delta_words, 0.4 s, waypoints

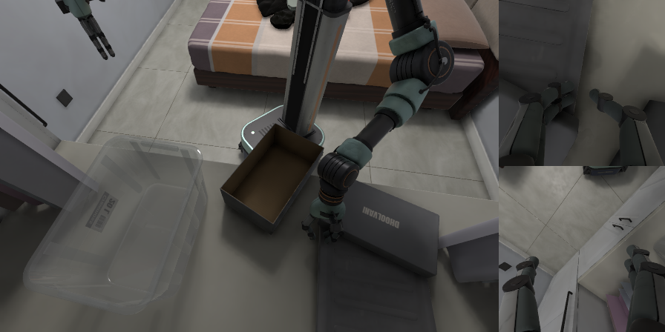R -501 417 729, 0 100 0, 57 0 -82, 126, tips 0 -75 146, 12 74 147, -12 74 147. L 185 682 162, -3 90 -42, -100 0 7, 22, tips 0 20 145, 12 -19 147, -12 -19 147. Camera 731, -3 86 51, 100 3 0

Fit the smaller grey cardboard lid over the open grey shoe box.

R right 0 tipaway 0 L right 5 away 25 tipaway 2 ccw 2 open 1t500499500i500500500m500500500
